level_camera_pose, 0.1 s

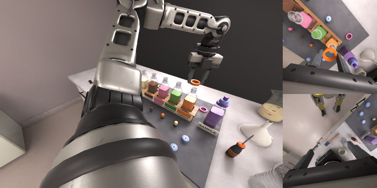R 308 82 -72, 0 100 0, -28 0 96, 110. L 255 227 406, -1 100 0, 98 1 -21, 43. Base. Head 74 37. Camera 463, 0 60 80, 100 0 0
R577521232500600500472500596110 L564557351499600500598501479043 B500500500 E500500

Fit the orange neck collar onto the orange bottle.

L566558351500600500598500480033 E499500
